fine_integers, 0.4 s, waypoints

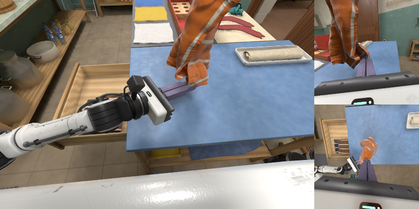R 435 -137 1212, 4 6 -100, -17 -98 -6, 2. L 402 -134 954, 43 -89 -17, -90 -44 0, 2. Base. Head -5 56. Camera 141 -6 1250, 56 -5 -83, -9 -100 0
43547,-13739,121207,-30673,2676,-539,219,40214,-13431,95400,16878,-10598,14202,197,0,0,0,-874,9767

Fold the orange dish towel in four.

43547,-13739,121217,-30671,2696,-544,0,40214,-13430,95401,16878,-10597,14202,181,-1,0,-4,-877,9764
